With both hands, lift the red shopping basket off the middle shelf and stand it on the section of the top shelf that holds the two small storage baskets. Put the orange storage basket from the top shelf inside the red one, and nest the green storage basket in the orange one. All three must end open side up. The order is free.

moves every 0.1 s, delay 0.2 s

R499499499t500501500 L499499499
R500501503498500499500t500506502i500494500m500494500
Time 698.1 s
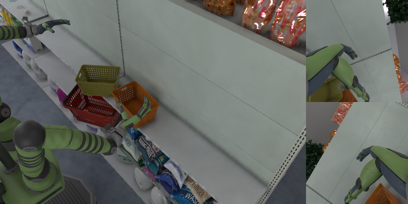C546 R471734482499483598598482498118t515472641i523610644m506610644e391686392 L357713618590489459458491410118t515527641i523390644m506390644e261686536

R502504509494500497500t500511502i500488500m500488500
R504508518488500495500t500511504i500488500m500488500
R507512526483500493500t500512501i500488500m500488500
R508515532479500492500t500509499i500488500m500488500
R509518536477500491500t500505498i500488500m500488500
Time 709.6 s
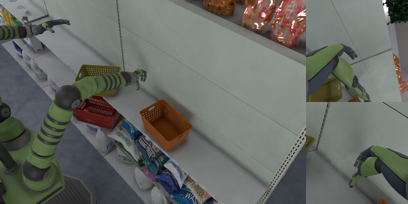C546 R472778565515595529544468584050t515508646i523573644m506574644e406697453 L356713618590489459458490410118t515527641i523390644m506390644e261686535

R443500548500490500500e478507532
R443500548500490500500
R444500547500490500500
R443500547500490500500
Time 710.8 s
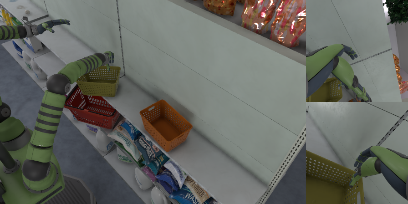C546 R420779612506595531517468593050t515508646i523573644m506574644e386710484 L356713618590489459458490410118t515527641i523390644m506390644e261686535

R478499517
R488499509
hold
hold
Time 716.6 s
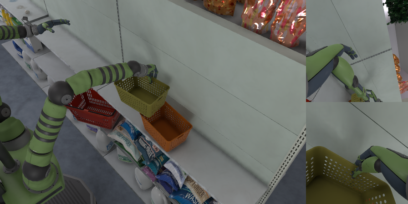C546 R498758542515597517563477574000t516535647i524548644m506549644e403695452 L356713618590489459458490410118t515527641i523390644m506390644e261686535

R556499447500511500500e523510492
R554498449500511500500e523511493
R551499451499510500500e523512495
R543498458499509500500e520511496
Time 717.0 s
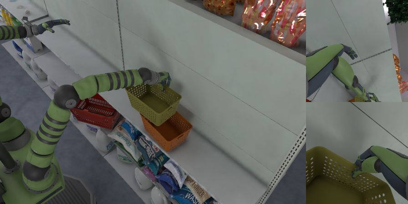C546 R515758526517597516571477566000t516535647i524548644m506549644e410698449 L357713618590489459458490410118t515527641i523390644m506390644e261686535

R534499467500507500500e517510498
R521499479
R511499488500502500500
hold
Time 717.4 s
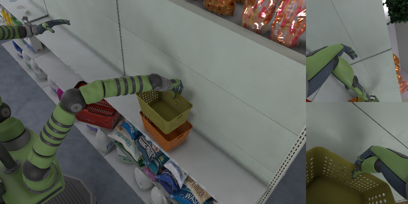C546 R528758513518597514577477560000t516535647i524548644m506549644e415701447 L357713618590489459458491410118t515527641i523390644m506390644e261686535

hold
hold
hold
hold
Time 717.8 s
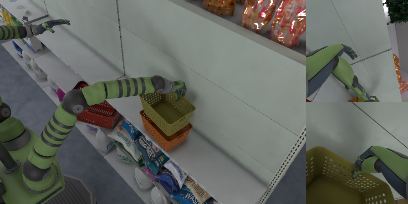C546 R530758511518597514578477559000t516535647i524548644m506549644e416701447 L357713618590489459458490410118t515527641i523390644m506390644e261686535

hold
R498498500
hold
hold
hold
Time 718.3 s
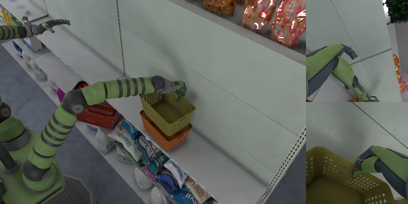C546 R530758511518597513578477559000t516535647i524548644m506549644e415701447 L357713618590489459458490410118t515527641i523390644m506390644e261686535

hold
R499508500498500502500
R499518502497500502500
R499531502
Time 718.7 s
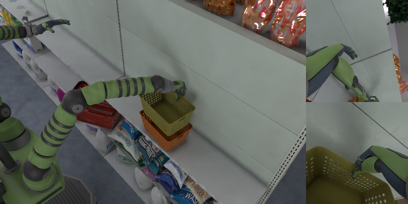C546 R530758511518597513578477559000t516535647i524548644m506549644e415701447 L357713618590489459458490410118t515527641i523390644m506390644e261686535

R499538501
R499542499499500501500
R499543499
R499540499
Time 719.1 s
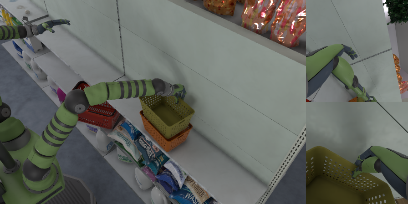C546 R530769512517598511578480559000t516535647i524548644m506549644e417703449 L357713618590489459458490410118t515527641i523390644m506390644e261686535

R499537499
R499532498
R499525498
R499517499
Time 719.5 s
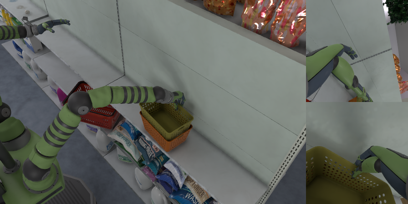C546 R530780512516598511578481559000t516535647i524548644m506549644e419705449 L357713618590489459458490410118t515527641i523390644m506390644e261686535

R499508499
hold
hold
hold
